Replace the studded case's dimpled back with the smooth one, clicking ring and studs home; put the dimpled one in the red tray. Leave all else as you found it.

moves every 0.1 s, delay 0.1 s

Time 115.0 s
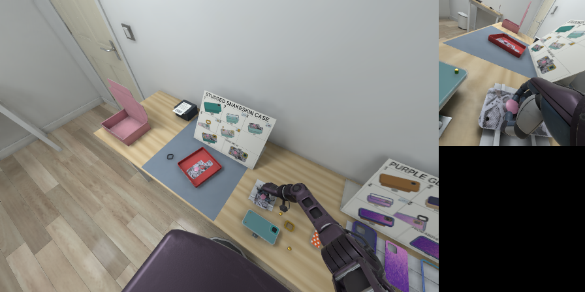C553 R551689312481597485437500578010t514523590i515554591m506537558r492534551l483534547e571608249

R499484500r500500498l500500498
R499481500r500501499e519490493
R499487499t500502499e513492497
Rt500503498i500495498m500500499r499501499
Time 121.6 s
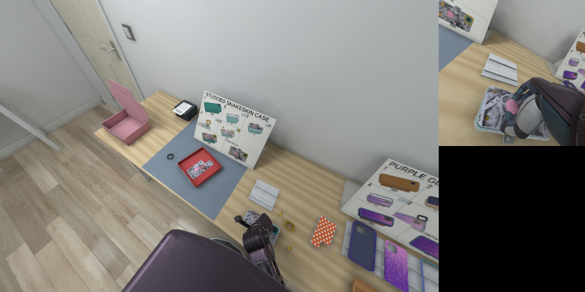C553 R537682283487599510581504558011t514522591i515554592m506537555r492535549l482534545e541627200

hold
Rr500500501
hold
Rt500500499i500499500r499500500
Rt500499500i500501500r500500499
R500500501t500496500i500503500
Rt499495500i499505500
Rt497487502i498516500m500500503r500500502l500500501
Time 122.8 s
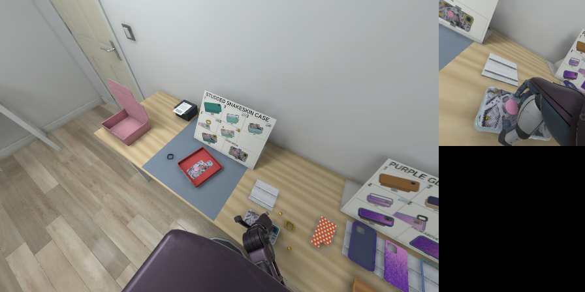C553 R537682283487599510581504558033t512509591i513573590m506537561r492534552l482534547e542627200

Ri500503500l500499502
Rt501500500i500500501l500500501
R500499501i500498501m499500501r500500501
R502490501i500496502r500500501
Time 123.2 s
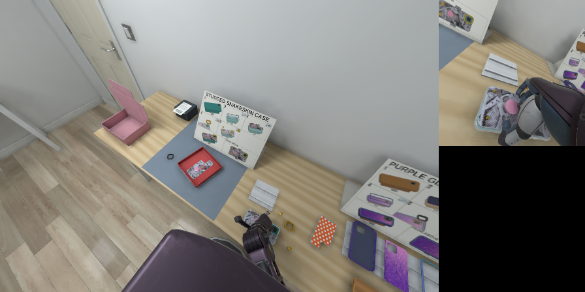C553 R537682283487599510581504558035t513509591i512576590m506537562r492533554l482533550e542627200

R507482501500499500500i500495501e500499495
R522485499500495499500i500495501e510497491
R537492498500490498500
R547497499501487498500i500498500
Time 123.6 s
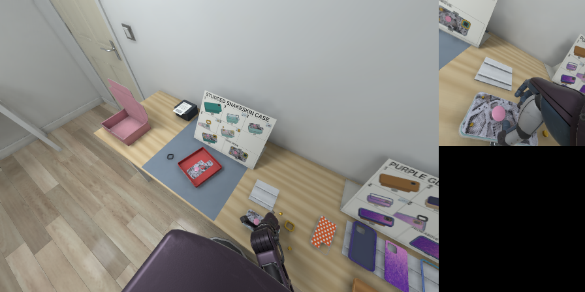C553 R547676283488599509576503565032t513509591i513570592m505537562r492533555l482533550e548625197

R551499499501487498500
R552500498501487498500
R548503498501487498500
R537514499501490499500
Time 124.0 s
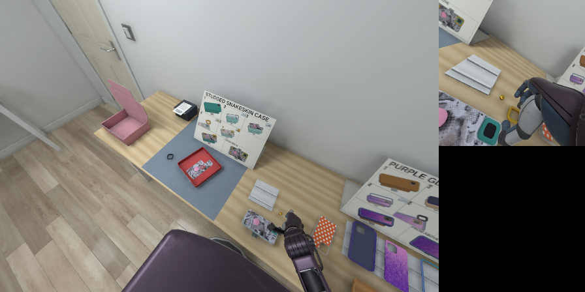C553 R568677281489599508562500579032t513509591i513570592m505537562r492533555l482533550e567618194

R525525500501494499500
R512527500
R503523500500499500500
R499513500
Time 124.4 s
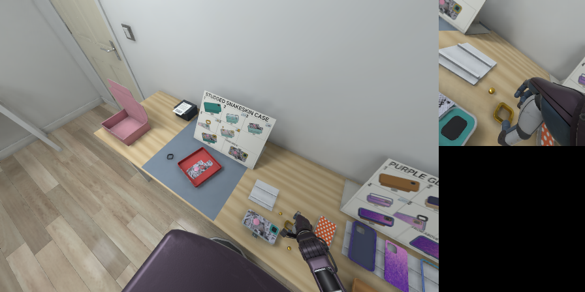C553 R575687281489599508557499582032t513509591i513570592m505537562r492533555l482533550e569618196

hold
hold
hold
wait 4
R500504500500501500500
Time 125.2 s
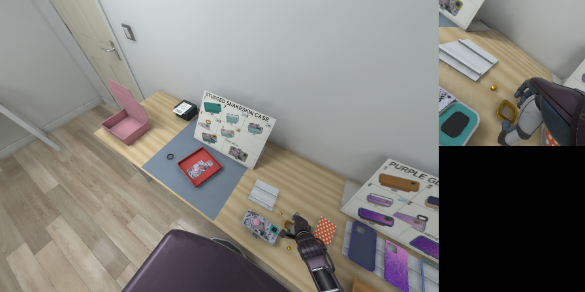C553 R575688281489599508557499582032t513509591i513570592m505537562r492533555l482533550e568618196

R500509500
R500511500500501500500
R500509501500502500500
R499506500
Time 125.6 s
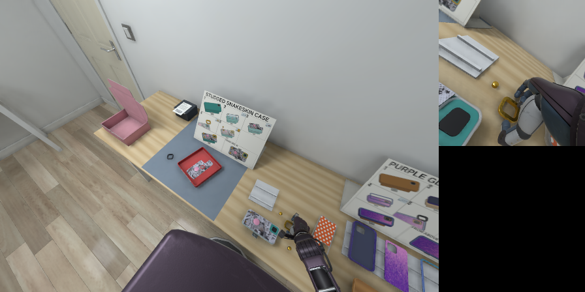C553 R575692281489599509559499581032t513509591i513570592m505537562r492533555l482533550e566619198

R499502500
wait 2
Rt501505500i501495500
hold
Ri500495500
